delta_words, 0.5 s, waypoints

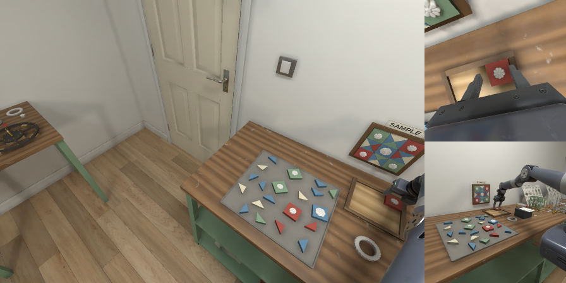R 774 722 405, 23 93 29, 78 0 -63, 62. Base. Camera 771, 0 70 72, 100 0 0

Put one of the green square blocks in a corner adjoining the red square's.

R left 163 up 16 away 65 tipnear 3 cw 22 tipleft 11 open 7 B500500500
